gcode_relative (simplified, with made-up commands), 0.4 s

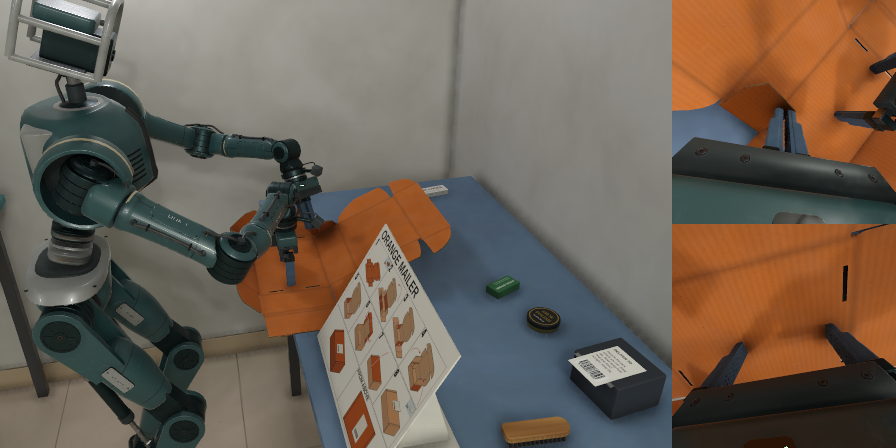R 446 -34 795, 1 0 -100, 1 -100 0, 110. L 531 101 842, 20 -43 -88, -88 -47 3, 5. Base. Camera 299 -1402 1649, 17 87 -47, 98 -21 -2

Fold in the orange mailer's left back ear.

T1 G91 G1 X0.4 Y4.1 Z-0.1
T2 G91 G1 X-29.7 Y23.2 Z48.0 A10.7 B4.7 C-9.5 S58.4
